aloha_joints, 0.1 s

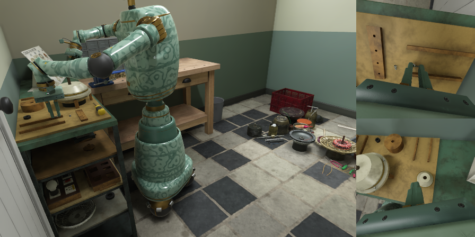R joints 59 87 -57 137 85 -66 -132, 431 -302 988, 52 24 -82, 42 -91 1, 0. L joints 76 27 -77 80 106 -109 -7, 547 153 866, -1 0 -100, 100 -5 -1, 16. Torso joints 310. Base. Camera 487 1223 1237, -42 -80 -42, -87 49 -5
[1.335, 0.472, -1.343, 1.390, 1.848, -1.895, -0.127, 0.14, 1.032, 1.513, -0.995, 2.391, 1.483, -1.154, -2.296, 0.00, 0.310, 0.000, 0.000, 0.000]

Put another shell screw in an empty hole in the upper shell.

[1.324, 0.438, -1.344, 1.317, 1.808, -1.860, -0.093, 0.12, 1.032, 1.513, -0.995, 2.391, 1.484, -1.153, -2.297, 0.00, 0.310, 0.000, 0.000, 0.000]
